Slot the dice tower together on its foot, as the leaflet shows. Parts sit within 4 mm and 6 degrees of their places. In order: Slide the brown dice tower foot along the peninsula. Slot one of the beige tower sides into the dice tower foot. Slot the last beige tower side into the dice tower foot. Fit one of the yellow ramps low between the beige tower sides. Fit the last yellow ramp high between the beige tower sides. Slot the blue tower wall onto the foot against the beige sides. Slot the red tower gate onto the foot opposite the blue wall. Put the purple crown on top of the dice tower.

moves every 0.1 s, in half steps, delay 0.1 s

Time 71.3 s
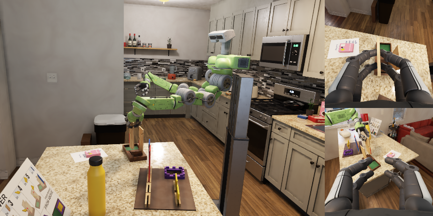C514 R461584722474538411404500528027t518478647i518521646m482521647r482479647e551581763 L459615612475568569593497536000t519506645i518491646m482493645r482506645e540567611

L501534524500510500500
L504534508
L504520502
hold
L504498502
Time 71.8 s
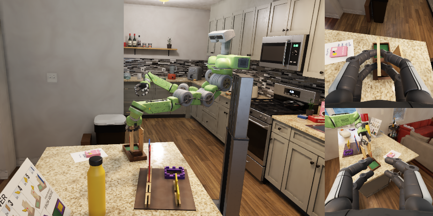C514 R461584722474538411404500528027t518478647i518521646m482521647r482479647e551581763 L458622616480568571595497530000t519506645i518491646m482493645r482506645e536569613

Le502536504
hold
hold
hold
L508500500498498502500
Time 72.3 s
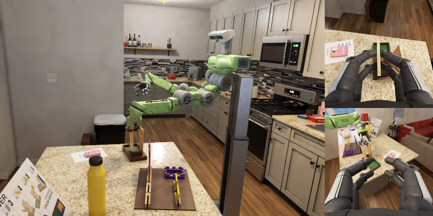C514 R461584722474538411404500528027t518478647i518521646m482521647r482479647e551581763 L458622616480568570595497530000t519506645i518491646m482493645r482506645e536571613

L510504500496496502500e512522506
Le508518504
hold
hold
hold
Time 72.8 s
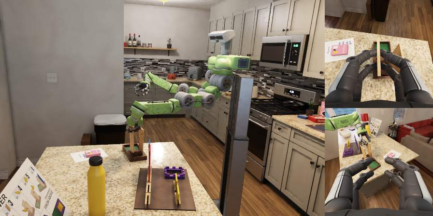C514 R461584722474538411404500528027t518478647i518521646m482521647r482479647e551582763 L459623616478569569595498532000t519506645i518491646m482493645r482506645e538574614

L504498502
L504498502
hold
Li500546462m500542466
hold
L504500502
L504506502
L504508502
L502506502
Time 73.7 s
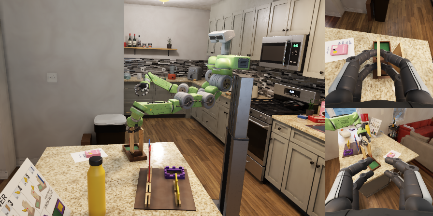C514 R461584722474538411404500528027t518478647i518521646m482521647r482479647e551582763 L459624616479569569595498531000t519506645i518491646m482493645r482506645e538574613

L502506504
L504508504
L506512504
L506518502
L504522504
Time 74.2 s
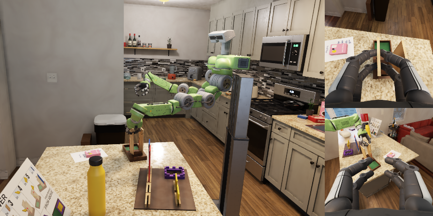C514 R461584722474538411404500528027t518478647i518521646m482521647r482479647e551582763 L459626616478569569595498532000t519506645i518491646m482493645r482506645e538575613

L504522504
L504516504
Le502522504
Le502520504
hold
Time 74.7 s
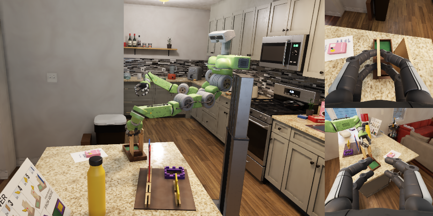C514 R461584722474538411404500528027t518478647i518521646m482521647r482479647e550581763 L459629616478569569595499532000t519506645i518491646m482493645r482506645e538577613

hold
L504504502500500500500
L504500502t499476485i501538474m501534478r501466477
Lt500491496i500515493m500513494r500487494
Lt500501500i500500501m500500501r500500501
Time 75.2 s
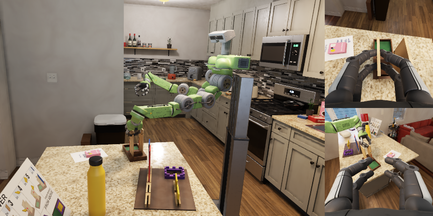C514 R461584722474538411404500528027t518478647i518521646m482521647r482479647e550582763 L459629616478570568595499532000t518506646i518491646m482492645r482506645e538578614

Lt500501500i500499500m500499500r500501500
Lt500501499i500499499m500499499r500501499
Lt500501499i500498499m500498499r500501499
Lt500506500i500495500m500495500r500505500
Lt500510500i500492500m500490500r500510500
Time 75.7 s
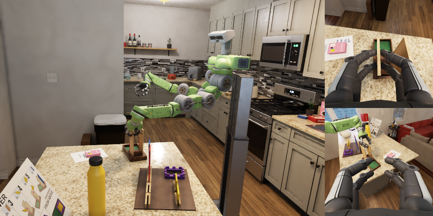C514 R461584722474538411404500528027t518478647i518521646m482521647r482479647e550582763 L459630616478569569595499532005t519509646i518488646m482490646r482509646e538578614

Lt500509501i500494501m500492501r500510501
Lt500505501i500497500m500495501r500506501
L506492502i500499500m500499501
L506474498
L508452492e500480496
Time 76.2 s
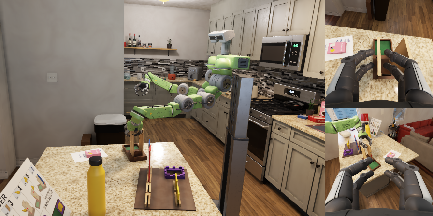C514 R461584722474538411404500528027t518478647i518521646m482521647r482479647e551582763 L459630616478569569595498532021t519519647i518482647m482481647r482519647e538578614

L510438484498500500500e498476492
Re496500500 L517434474496500500500e502466486
L531446449492502500500e509472478
L546458425486504502500t500503500i500497500m500497500r500502500e515480470
L556470409482504502500r500503500
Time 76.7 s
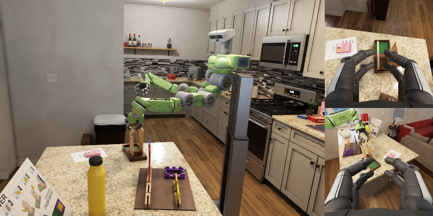C514 R461584722474538411404500528027t518478647i518521646m482521647r482479647e550582763 L462616608478572566595500532021t519519647i518482646m482482647r482519647e540572611

L556470405480504501500
L558472405480504499500
L558470407478504499500
L558472407478504499500
L558478407478504499500
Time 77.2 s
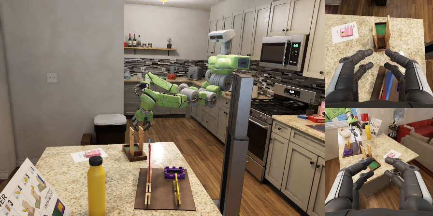C514 R461584722474538411404500528027t518478647i518521646m482521647r482479647e550582763 L476609583479582554596506528027t519521647i518479647m482479647r482522647e546565602

Re496496500 L562488408476504499500e519494466
Re496494500 L566498410476506499500e521506469
Re496494500 L568512414476508497500e523510475
L570524418474508495500e524510481
Re496496500 L572540426474508493500e524522487
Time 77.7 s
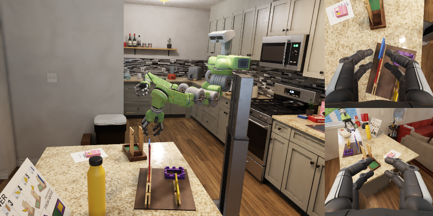C514 R461584722474538411404500528027t518478647i518521646m482521647r482479647e550581763 L492608558482591537597511521027t519522647i518479647m482479647r482522647e552563593

L572554436476508493500
L569566446476510491500
L567574452476510491500
L565584460478510491500
L563588468478510489500
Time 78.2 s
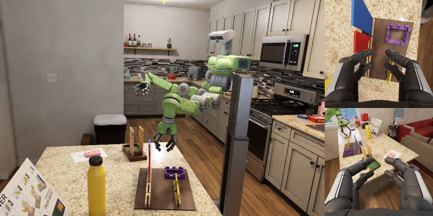C514 R461584722474538411404500528027t518478647i518521646m482521647r482479647e551581763 L510623540490598518599508511027t519522647i518479647m482479647r482522647e559576591

L559588471478510489500
L555584475480508492500
L546568481484506494500
L534546487488504494500
L518522494
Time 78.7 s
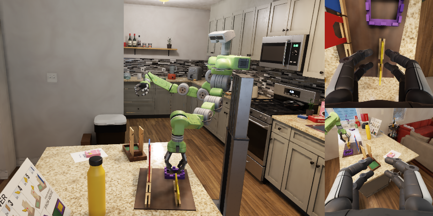C514 R461584722474538411404500528027t518478647i518521646m482521647r482479647e550581763 L524645531499600503600501503027t519522647i518479647m482479647r482522647e566594595

hold
hold
hold
hold
L502520504500502502500t500497500i500503500m500503500r500497500e500496504
L500540504t500496499i500505499m500505499r500495499e500500506
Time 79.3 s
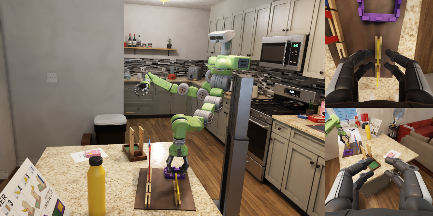C514 R461584722474538411404500528027t518478647i518521646m482521647r482479647e551581763 L526648530500600500600500502027t519521647i518479647m482479647r482522647e566596596

L502544502t500485494i500520492m500521492r500479492e500506506
L500534502t500497500i500503500m500503500r500497500
L502518502t500491497i500512496m500513495r500487495
Lt500487495i500518492m500519491r500481491
Lt500504501i500495502m500494502r500505502
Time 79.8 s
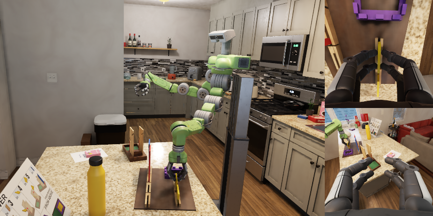C514 R461584722474538411404500528027t518478647i518521646m482521647r482479647e551581763 L526657530500600500600500501008t519513645i518489644m482489644r482511644e567597596

Lt500507503i500490504m500490504r500509504
Lt500509503i500488504m500489504r500510504
Lt500490497i500514495m500515495r500486495
Lt500474487i500536479m500537479r500464479
Lt500496500i500504500m500504500r500496500
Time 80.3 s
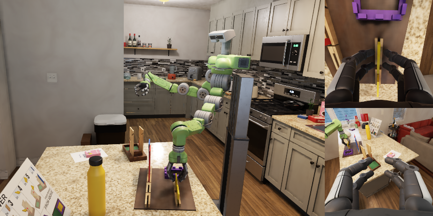C514 R461584722474538411404500528027t518478647i518521646m482521647r482479647e551581763 L526657530500600500600500501015t519516646i518485646m482485646r482515646e567597596

Lt500500501i500501500m500503499r500497499
Lt500487494i500519490m500521489r500478489
Lt500473483i500537474m500538473r500462473
L502498502t500470479i500540468m500541467r500458467
Lt500471481i500539470m500540468
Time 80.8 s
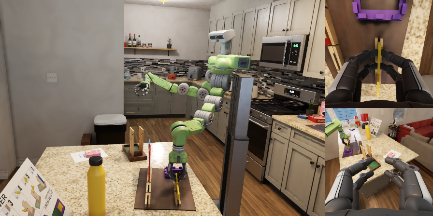C514 R461584722474538411404500528027t518478647i518521646m482521647r482479647e551581763 L526657530500600500600500501000t519509645i518493644m482492644r482508645e567597596

Lt500472481
Lr500460468
hold
L502486502
L502468502
L502450502
L502440502498502498500
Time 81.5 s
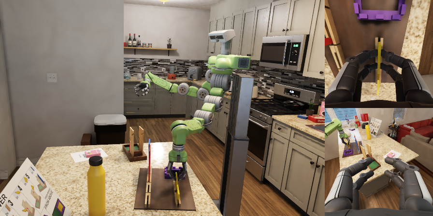C514 R461584722474538411404500528027t518478647i518521646m482521647r482479647e551581763 L526655530500600500600500501000t519508644i518493644m482493644r482508644e567597596

L502436500496506492500
L500432496494512482500
L498430494493516476500
L498430490491518472500
L498432490491520472500
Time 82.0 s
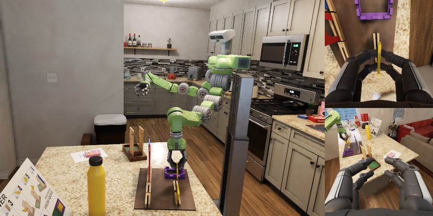C514 R461584722474538411404500528027t518478647i518521646m482521647r482479647e551581763 L526639529510599495599489494000t519508644i518493644m482493644r482508644e562589595

L500430490491520472500
L500430492491520472500
L500430494489520472500
L500430492489520472500
L500430492489520472500
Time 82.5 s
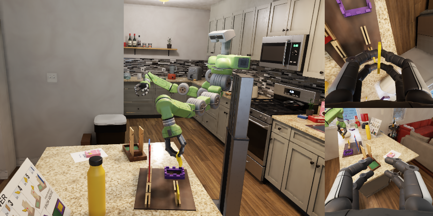C514 R461584722474538411404500528027t518478647i518521646m482521647r482479647e551581763 L525621525533593483591464478000t519508644i518493644m482493644r482508644e553578595

L500430492491520472500
L502436494491518474500
L502444494491516478500
L502456496492512484500
L504472498496508490500
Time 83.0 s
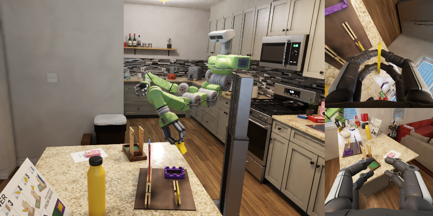C514 R461584722474538411404500528027t518478647i518521646m482521647r482479647e551581763 L525604522550581468575442468000t519508644i518493644m482493644r482508644e547571596

L504486502
hold
hold
hold
B501499497
B504494486
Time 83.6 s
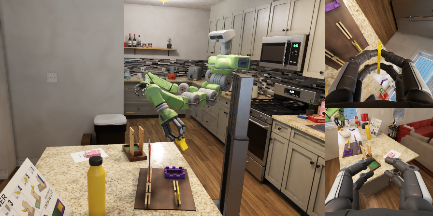C514 R461584722474538411404500528027t518478647i518521646m482521647r482479647e551581763 L525601521552578465571438467000t519508644i518493644m482493644r482508644e546570597

B508487471
L500494510498500498500 B512479456
B516474444
B519469434
B520466428
